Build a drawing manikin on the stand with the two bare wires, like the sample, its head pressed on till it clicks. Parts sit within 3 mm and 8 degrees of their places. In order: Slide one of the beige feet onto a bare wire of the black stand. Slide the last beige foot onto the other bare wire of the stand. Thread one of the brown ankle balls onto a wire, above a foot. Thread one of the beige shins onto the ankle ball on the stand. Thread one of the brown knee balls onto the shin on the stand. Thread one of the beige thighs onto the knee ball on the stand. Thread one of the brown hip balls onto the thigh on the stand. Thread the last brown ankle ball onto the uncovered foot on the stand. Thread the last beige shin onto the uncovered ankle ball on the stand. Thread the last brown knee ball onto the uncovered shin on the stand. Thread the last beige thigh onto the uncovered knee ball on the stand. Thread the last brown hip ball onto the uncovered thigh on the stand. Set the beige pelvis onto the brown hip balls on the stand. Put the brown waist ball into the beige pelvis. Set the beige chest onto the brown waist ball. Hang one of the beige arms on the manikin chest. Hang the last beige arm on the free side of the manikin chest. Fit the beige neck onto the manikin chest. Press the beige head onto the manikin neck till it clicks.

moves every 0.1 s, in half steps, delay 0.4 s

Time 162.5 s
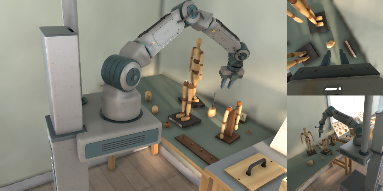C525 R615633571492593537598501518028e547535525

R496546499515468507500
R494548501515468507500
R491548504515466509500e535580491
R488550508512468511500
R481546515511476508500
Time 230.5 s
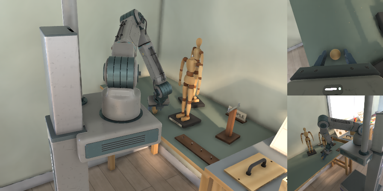C525 R523671577488579560598500520057e490548557

hold
R500472498
R501440496500498500500
R505412487500494500500
R508398479500490500500
R513388478500490500500
R511386478500490500500
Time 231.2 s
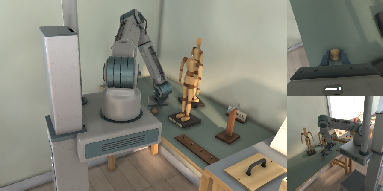C525 R523669577488579560598500520033e490546556

R511388476500488500500
R511390476500488500500e498408418
R513390476500488500500e495414411
R511388476500488502500e495420405
R511388476500488502500e494426399
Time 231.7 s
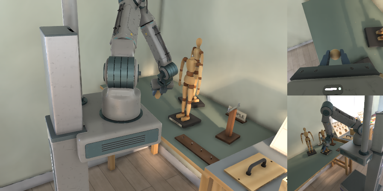C525 R525643573484579559596499527033e490521543

R513388476500490500500e494434397
R517390477500488500500e498444400
R525392478500488500500e504456407
R536396481498486500500e509470424
R548400483498486500500e512484451
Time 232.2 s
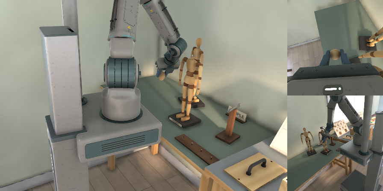C525 R528613566477579557593500537033e488498518

R568416487500486500500e518502500
R585434493500488500500
R598454499500488502500
R601470504500488500500
R581498504502492500500
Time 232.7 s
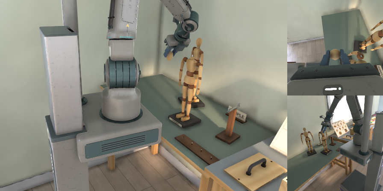C525 R537585561472579554588499547033e489488496

R551520502502496500500e539532549
R520520500
hold
hold
hold
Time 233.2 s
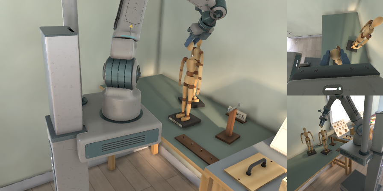C525 R560574560466579551583500556033e501495510

hold
hold
hold
R500502500
R500504500
R500506500
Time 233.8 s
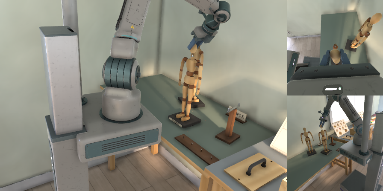C525 R563576560466579551583500556033e503497513

R500508500
R500510500
R500510500
R500510500
R500508500
hold
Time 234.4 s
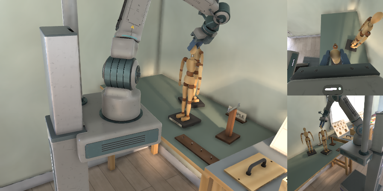C525 R563578560466579551583500556033e503498514

hold
R500508500
R500510500
R500512502
R500514502
R500518500
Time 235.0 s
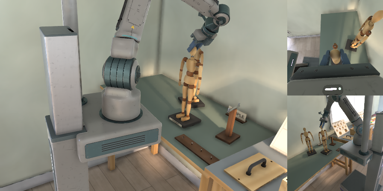C525 R563579560466579551583499556033e504498514

R500520500
R502522502
R502516502
hold
hold
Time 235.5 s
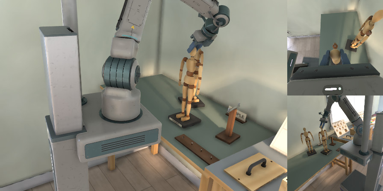C525 R563581560465578552583499556033e504498515

hold
R500508502
R500504502496500499510
R500502500496500499507
hold
R500498500500500498500
hold
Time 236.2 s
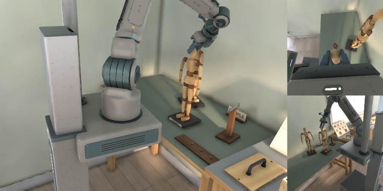C525 R563581560465578552583500556033e505499515

R500500500
hold
hold
R511478484
R522458464500500500510e504490482
R521448437500506500500e497480465
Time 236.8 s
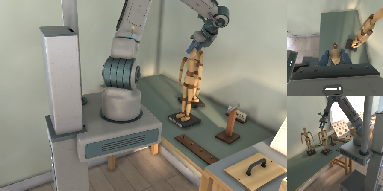C525 R563581561466579551582499557040e504498515

R508452418500512502500e487468444
R489472402500520502500e473458421
R474492397500526500500e461454400
R467504402500526500500e458456384
R467504408500524500500e465462358
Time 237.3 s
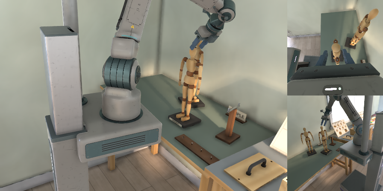C525 R566573551467579552584500554050e504496511

R472506417500522502500e480472323
R476506426498520502500e493490311
R480506435498518502500e491508333
R480502437500518500500
R473502423500520500500
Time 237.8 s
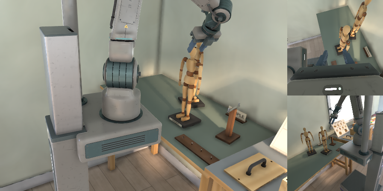C525 R559571526479579558594500534050e495485483

R470502406498524500500
R472504415498522500500
R479504441500516500500
R489504471500508500500
hold
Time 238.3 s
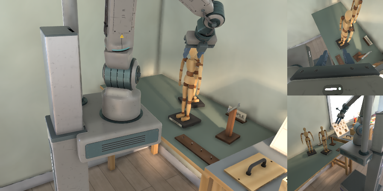C525 R553572507490579561599500516050e489487441

R500500500
hold
hold
hold
hold
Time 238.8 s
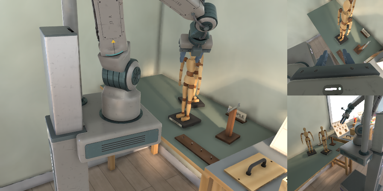C525 R549573496496579562600500506050e476491429

hold
hold
hold
hold
hold
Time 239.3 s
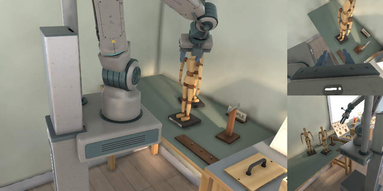C525 R549573496496579561600500506050e477491429

hold
hold
hold
hold
hold
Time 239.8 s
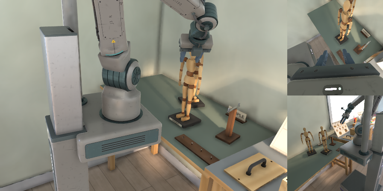C525 R549573496496579561600500506050e477491429

done
